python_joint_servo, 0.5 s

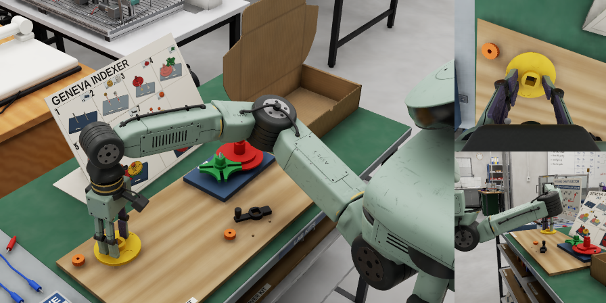R joints 13 107 -84 86 107 -97 54, 697 288 44, 0 0 -100, 34 -94 0, 46. Torso joints 552. Base. Camera -90 769 926, 56 -58 -59, -72 -69 0
arm.servo_j([0.234, 1.873, -1.474, 1.496, 1.867, -1.686, 0.943])
arm.gripper.move(0.046)
torso.move(0.552)
base.move(0.000, 0.000, 0.000)

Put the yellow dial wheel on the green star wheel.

arm.servo_j([0.235, 1.872, -1.473, 1.495, 1.867, -1.687, 0.941])
arm.gripper.move(0.025)
